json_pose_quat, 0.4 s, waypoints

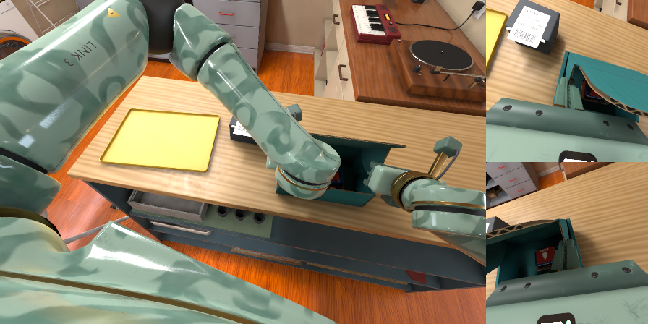R 486 -165 976, 76 14 -63, 14 -99 -4, 2. L 447 33 975, 65 14 -75, 23 -97 3, 2. Base. Head 22 56. Camera 125 26 1384, 52 21 -83, 38 -93 0
{"right": {"position": [0.486, -0.165, 0.976], "rotation": [0.050, -0.901, -0.057, -0.426], "gripper": 0.002}, "left": {"position": [0.447, 0.033, 0.975], "rotation": [0.030, -0.927, -0.115, -0.355], "gripper": 0.002}, "base": [0.000, 0.000, 0.000], "head": [0.386, 0.971]}

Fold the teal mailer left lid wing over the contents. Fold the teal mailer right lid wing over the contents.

{"right": {"position": [0.486, -0.162, 0.975], "rotation": [0.049, -0.903, -0.064, -0.423], "gripper": 0.004}, "left": {"position": [0.446, 0.031, 0.975], "rotation": [0.030, -0.928, -0.108, -0.357], "gripper": 0.014}, "base": [0.000, 0.000, -0.001]}
